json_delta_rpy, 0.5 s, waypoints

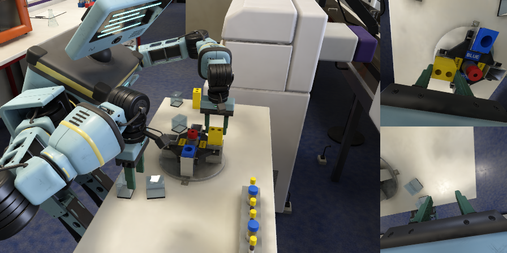R 329 -319 196, 0 1 -100, -1 -100 -1, 55. L 498 34 143, 0 0 -100, -100 0 0, 50. Base. Camera 575 -911 727, -15 84 -52, 98 18 1

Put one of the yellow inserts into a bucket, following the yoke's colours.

{"right": {"position": {"x": -0.1, "y": -0.1, "z": 0.1}}, "left": {"position": {"x": -0.1, "y": 0.0, "z": -36.4}, "rotation": {"roll": 0.0, "pitch": -0.1, "yaw": 0.0}, "grip": 0.37}, "base": {"forward": -0.2, "left": 0.1, "turn_left": 0.0}}
